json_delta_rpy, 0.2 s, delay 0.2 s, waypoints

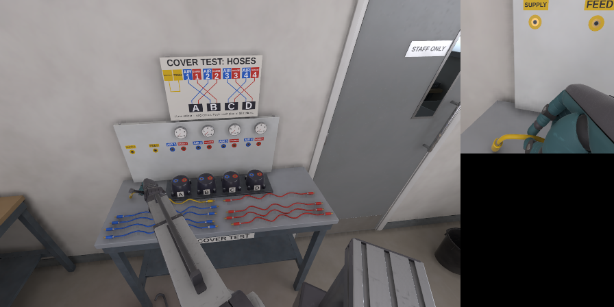R 744 -394 914, 63 13 -76, 44 -88 21, 0, tips 17 41 121, 21 57 121, 6 36 86, -8 32 78, -18 32 70. Base. Head -64 35. Camera -8 90 1696, 35 -74 -58, -90 -43 0

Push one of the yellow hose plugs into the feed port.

{"arm": {"position": {"x": -18.6, "y": 14.1, "z": -20.4}, "rotation": {"roll": 4.0, "pitch": 1.1, "yaw": -1.0}, "thumb": {"thumb_x": 0.2, "thumb_y": 8.4, "thumb_z": -3.2}, "index": {"index_x": -0.2, "index_y": -10.0, "index_z": -3.8}, "middle": {"middle_x": 0.0, "middle_y": -0.1, "middle_z": 0.0}, "ring": {"ring_x": -0.4, "ring_y": -0.8, "ring_z": -1.0}, "little": {"little_x": 0.8, "little_y": -0.4, "little_z": 0.0}}, "base": {"forward": 0.0, "left": 0.0, "turn_left": 0.1}, "head": {"pan": 0.2, "tilt": 0.1}}
